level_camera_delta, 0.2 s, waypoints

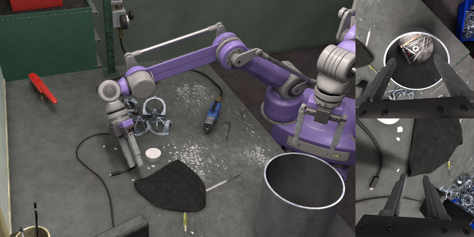R -106 869 943, 36 80 -47, 64 -58 -50, 34. L 372 662 802, 0 100 0, 91 0 -42, 80. Camera 940, 2 59 81, 100 -3 0

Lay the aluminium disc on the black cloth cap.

R506486513507481514506
